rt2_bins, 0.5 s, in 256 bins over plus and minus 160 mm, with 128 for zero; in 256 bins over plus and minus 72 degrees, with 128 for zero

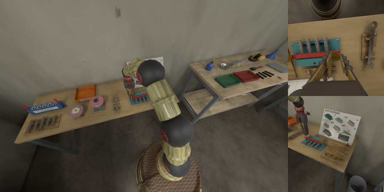R 670 61 95, 0 -1 -100, 14 99 -1, 27. Camera 49 166 840, 58 -23 -78, -36 -93 0

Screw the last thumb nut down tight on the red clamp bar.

0 127 131 121 128 128 131 221
